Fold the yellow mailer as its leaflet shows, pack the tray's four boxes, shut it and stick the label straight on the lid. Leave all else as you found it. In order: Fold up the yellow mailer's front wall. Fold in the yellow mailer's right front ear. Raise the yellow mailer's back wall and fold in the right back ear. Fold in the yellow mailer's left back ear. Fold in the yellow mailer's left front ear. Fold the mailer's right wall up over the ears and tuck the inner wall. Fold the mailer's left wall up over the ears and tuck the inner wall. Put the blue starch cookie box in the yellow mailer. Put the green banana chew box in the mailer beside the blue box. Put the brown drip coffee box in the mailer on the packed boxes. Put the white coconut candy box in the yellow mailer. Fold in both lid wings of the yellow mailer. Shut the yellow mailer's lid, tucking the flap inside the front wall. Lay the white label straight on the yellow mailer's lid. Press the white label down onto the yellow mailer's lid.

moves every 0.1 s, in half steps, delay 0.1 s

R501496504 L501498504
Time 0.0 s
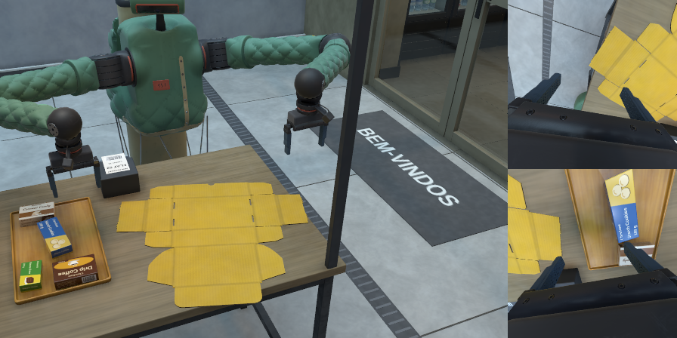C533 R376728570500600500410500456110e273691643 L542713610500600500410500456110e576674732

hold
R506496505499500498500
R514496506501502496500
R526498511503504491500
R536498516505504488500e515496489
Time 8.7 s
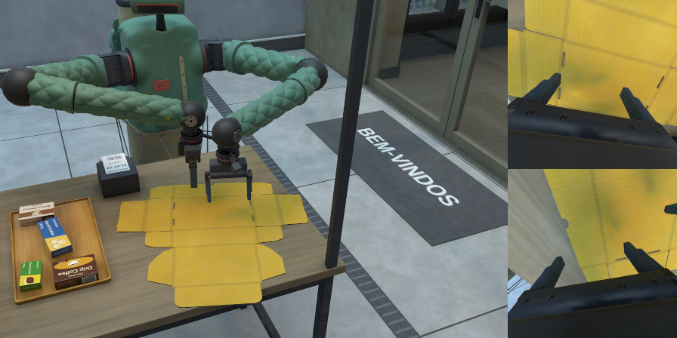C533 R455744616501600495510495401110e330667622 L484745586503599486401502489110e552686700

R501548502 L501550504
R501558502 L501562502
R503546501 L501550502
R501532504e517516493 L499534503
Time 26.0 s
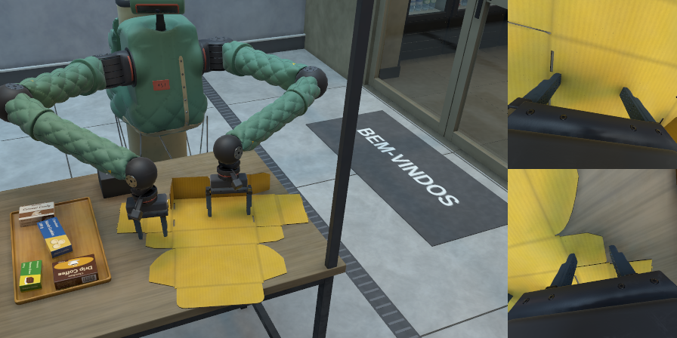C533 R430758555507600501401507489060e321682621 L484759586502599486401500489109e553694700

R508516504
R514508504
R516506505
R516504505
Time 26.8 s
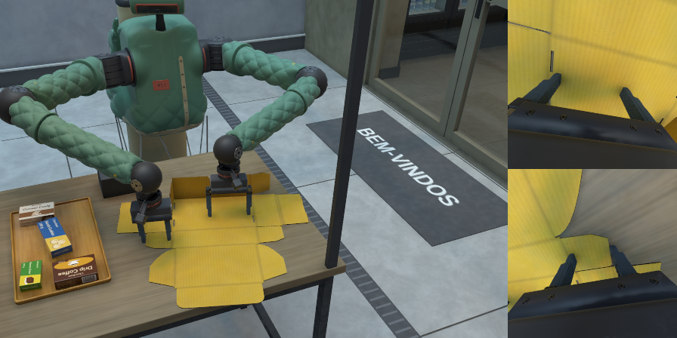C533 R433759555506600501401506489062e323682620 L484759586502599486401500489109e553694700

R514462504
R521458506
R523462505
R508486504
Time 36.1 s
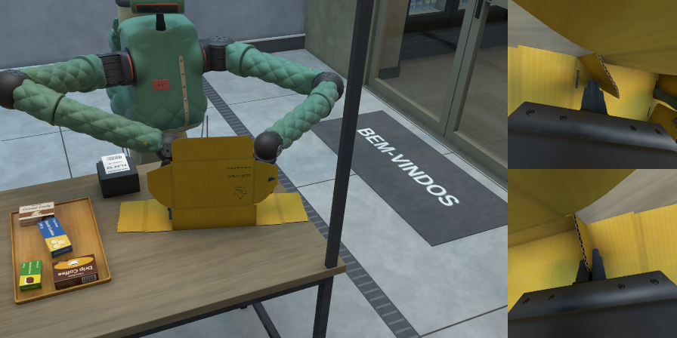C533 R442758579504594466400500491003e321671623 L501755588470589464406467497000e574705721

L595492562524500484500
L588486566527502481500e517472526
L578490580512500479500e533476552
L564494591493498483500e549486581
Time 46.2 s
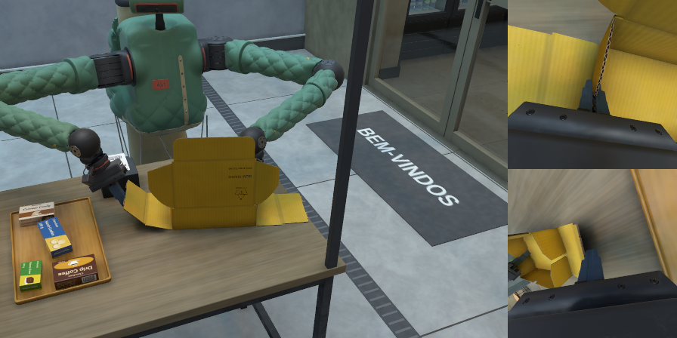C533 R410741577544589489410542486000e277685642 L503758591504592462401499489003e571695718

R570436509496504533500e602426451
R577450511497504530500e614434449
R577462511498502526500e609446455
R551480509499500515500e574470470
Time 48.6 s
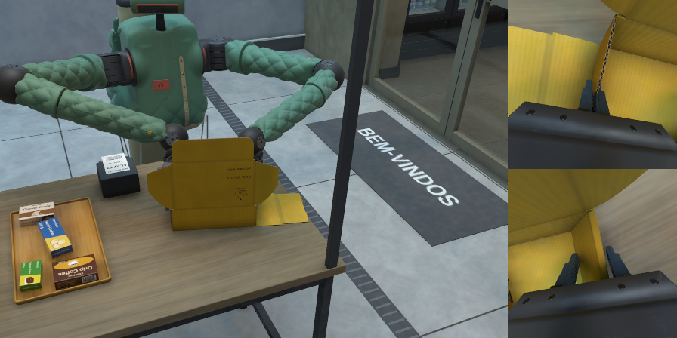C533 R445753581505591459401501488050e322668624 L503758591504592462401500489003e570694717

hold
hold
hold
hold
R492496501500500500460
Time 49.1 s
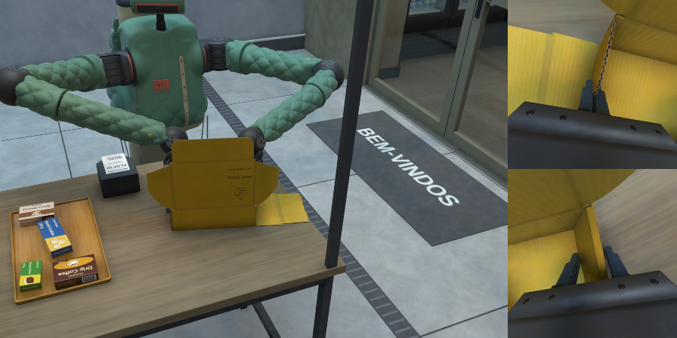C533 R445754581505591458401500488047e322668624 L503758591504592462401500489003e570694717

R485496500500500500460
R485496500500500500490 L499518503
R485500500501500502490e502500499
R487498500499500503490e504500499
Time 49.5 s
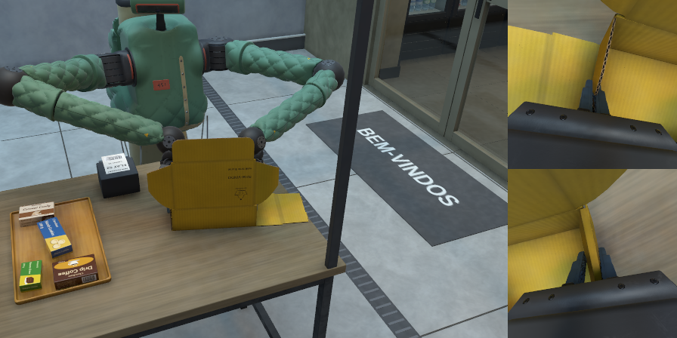C533 R443753581507591459401502488023e319669625 L503758591504592462401500489003e570694717

R489498499499500504490
R492498501499500504490
R494500500499500503491
R496500499499500503492
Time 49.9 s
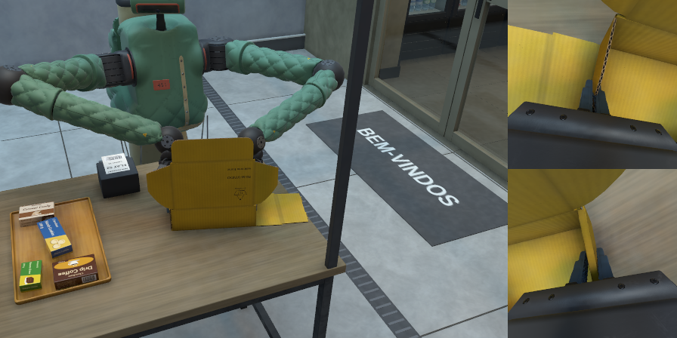C533 R442753581507591458401502488016e318668625 L503758591504592462401500489003e570694717

R496500499501500504493
R498500501501500504493
R498502501499500503494
R500500500499500503495
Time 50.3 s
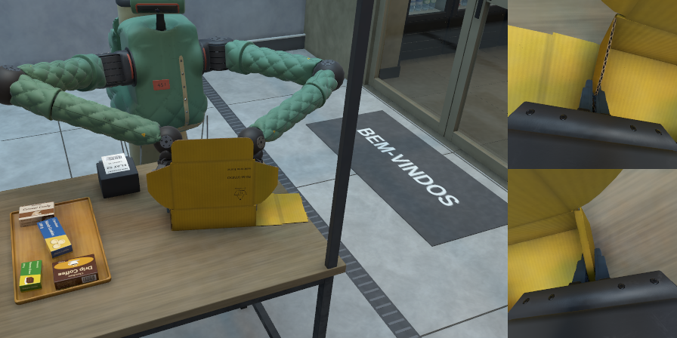C533 R441753580506591459401501488009e319668625 L503758591504592462401500489003e570695717

R500500500500500500495
R501502502500500500497
R501512502
R501524502
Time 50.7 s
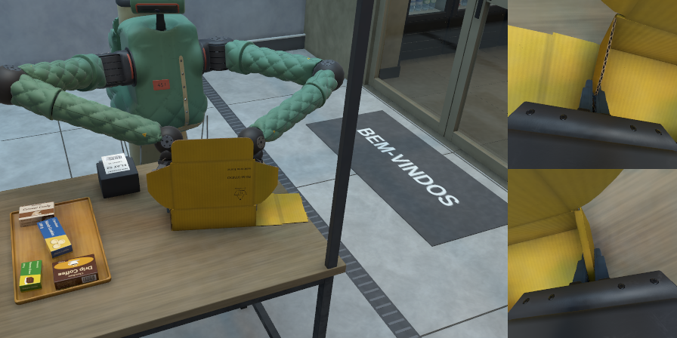C533 R441753580505591458401500488009e319668625 L503758591504592462401500489003e570695717

R501532502500500500506
R500536500
R502532499
R502530499498500501506e514512491
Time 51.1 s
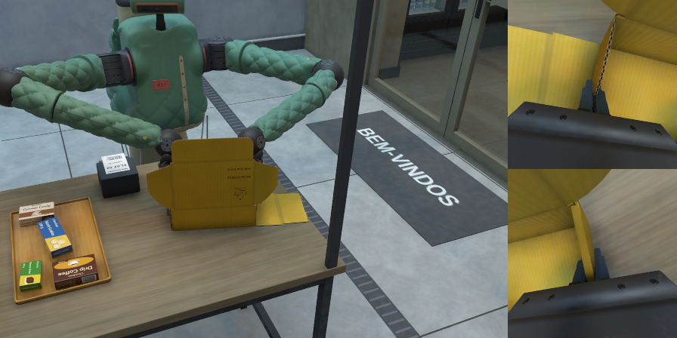C533 R441757581505591459401500488010e319670624 L503758591504592462401500489003e570695717

hold
R501526497496500499500
hold
hold
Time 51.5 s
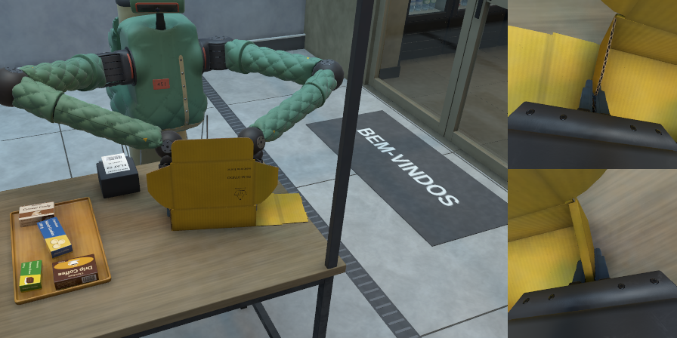C533 R441757581505592460401500488010e320670624 L503758591504592462401500489003e570695717

hold
R501516497496500499490 L501508502500500500528
R499508496 L499498503
L499488503
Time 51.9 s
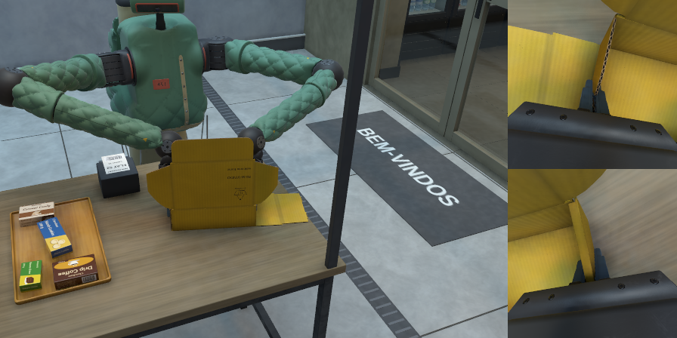C533 R441757581505592461401500488010e320670624 L503758591504592462401500489005e570695717

L499474504503498501500
R499506498493500498500 L499438511507498502500
L500408519511500501500e491458497
L502396520515500501500e486450494
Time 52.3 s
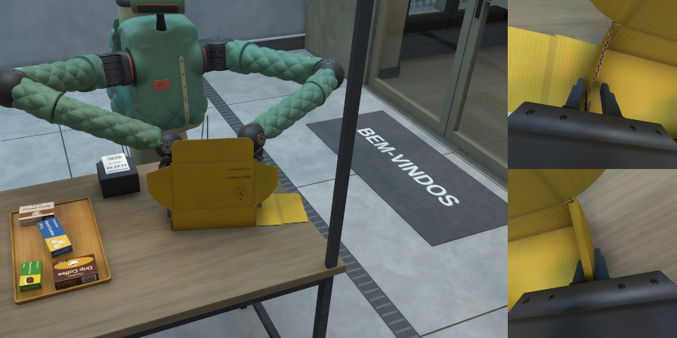C533 R441757581505592461401501488009e319670624 L503751592504594465401500488031e570689718

L510402518516500503469e488462495
L537434505513502515500e504498505
L567468493510504526500e516530512
L594498487509504535500e524554516
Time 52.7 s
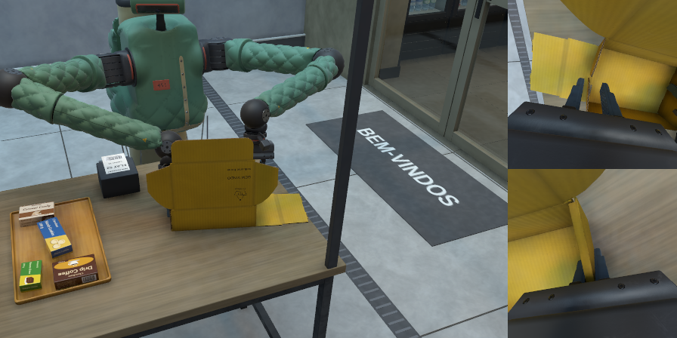C533 R441757581505592461401501489009e319670624 L508734594497597475401494489031e571685720

L599510488507504536500e522560516
L601516493503504530500
L599520500500502525500
L599522506497502522500
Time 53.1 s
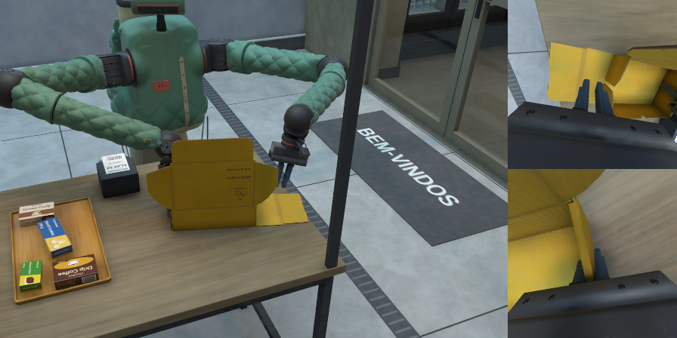C533 R441757581505592461401500488009e319671625 L528736592473594480405471491000e577696726

R499506498493500498500 L597528507497502522500e517548522
R497504499494500487500 L588542508498502520500e511552515
R497502499497500476500 L574552508497500516500e508556506
R497500499497500471500 L540538506e501538497
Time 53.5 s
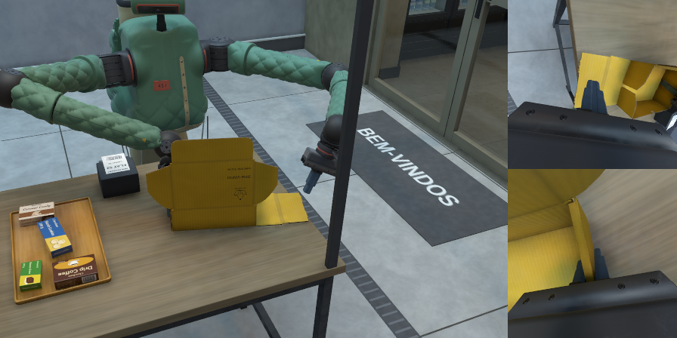C533 R441757581510592461401506489009e314672625 L548744593459589478410457493000e581706732

R497498499497500471500 L507510502499500503500
R496498499496500480500 L463494497
L435490493
R500502500495498510500 L435482493
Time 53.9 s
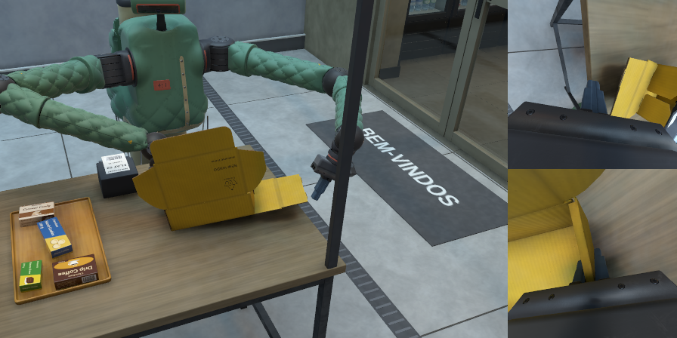C533 R441757580524589462403521489009e307676627 L547747593457587477411454493000e581707732

R503506501495498523500e558480484 L453474496
R504508501492498528500 L466470498
R506506500491498524500e544490486 L461468498501500497500e483484474
R504508501492498515500e544494488 L457458497502500487500e477464467
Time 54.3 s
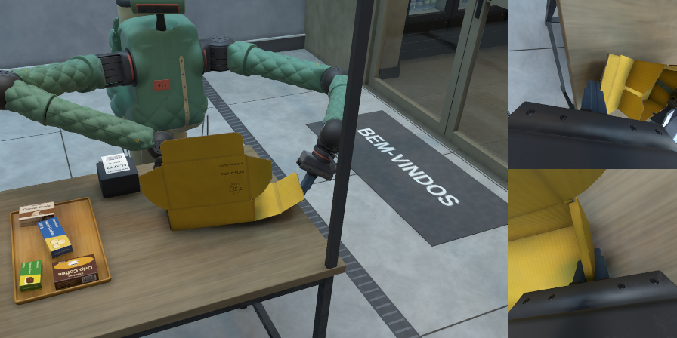C533 R441757580509592461401505489009e317671625 L537742592457587477411455493000e579704729

L448446495502498474500
L439444494503498470500
L439454494504498472500
L435462493505498475500
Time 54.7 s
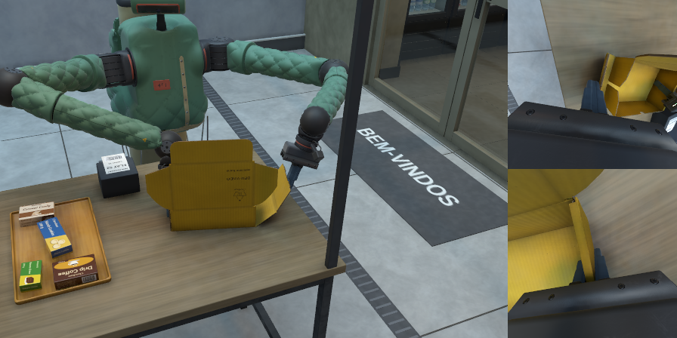C533 R441757581505592461401500489009e319670624 L526732590473594479405471491000e574692723

L437472495502498480500e458462454
L457482497500500487500
L484492501
L501498502
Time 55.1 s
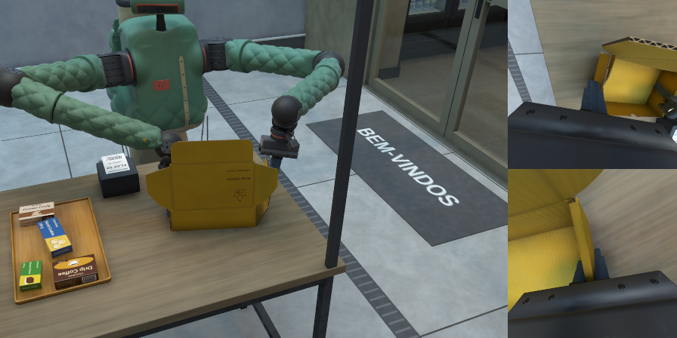C533 R441757581505592461401500489009e319670624 L516728589485597480402483490000e569685718

hold
L496498501500500500520
L476492497501500497500
L456490493500500494540
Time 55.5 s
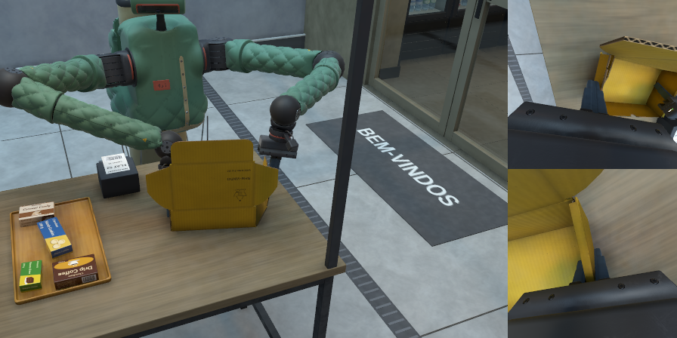C533 R441757581505592461401500488009e319670624 L515728589485597480402483490014e568685717

L447504492496500495540
L452520494491500497522
L461534498489500499500e494520487
L462540499491498497500e491518486
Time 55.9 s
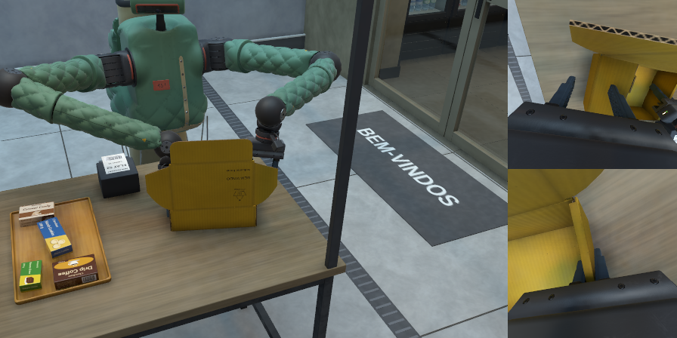C533 R441757581505592461401500488009e319670624 L505730587489597477401486490062e566686714

L466544498491498490500e486512481
L472546498490498482497
L481542500487498479500
L490542501486498483488
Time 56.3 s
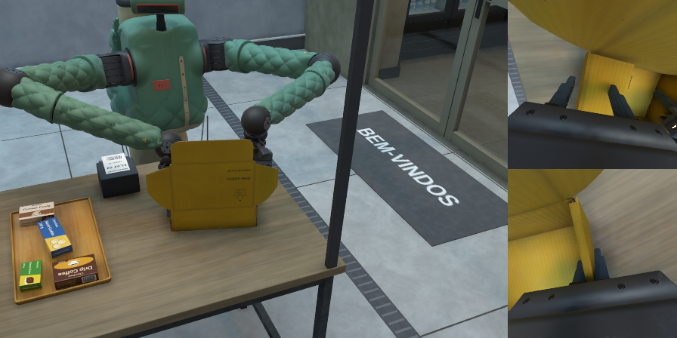C533 R441757581505592461401500488009e319670624 L499739586498595470401494490060e564686712

L501544504486498490500
L506546505486498496497
L508546504489500497500
L509544503491500499500e507528502
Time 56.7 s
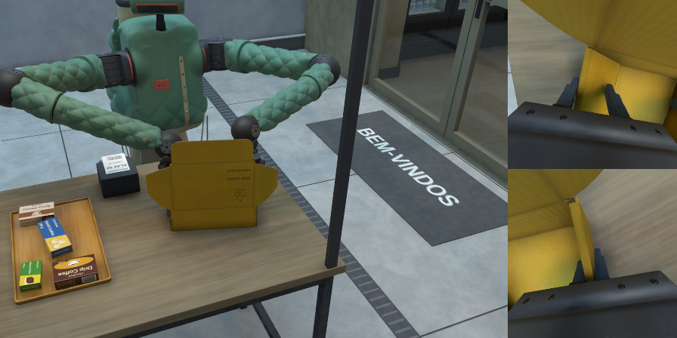C533 R441757581505592461401500488009e319670624 L498748587504592460401499488048e566690714

L507528502
hold
hold
hold
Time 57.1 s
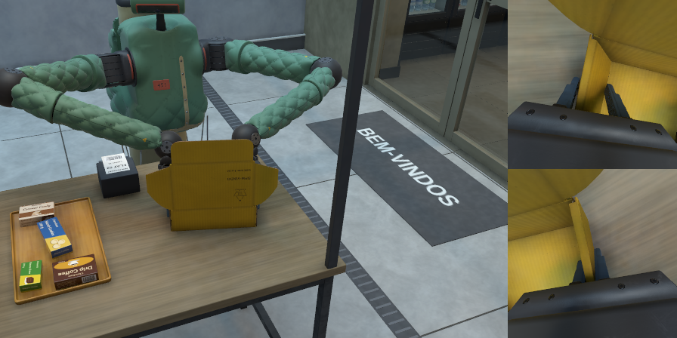C533 R441757581505592461401500488009e319670624 L499753587505591458401500489048e567691714

L509498503500500500460
L516498503500500500460
L520498504500500500460
L518496505500500500464
L514498504499500498500
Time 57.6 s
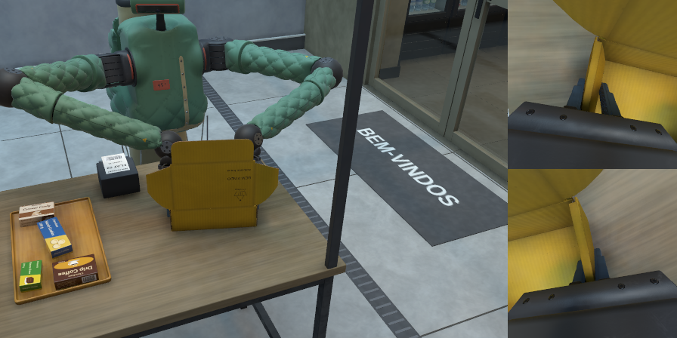C533 R441757581505592461401501488009e319670624 L501753587504591458401499489025e569692716

hold
hold
L504500501
hold
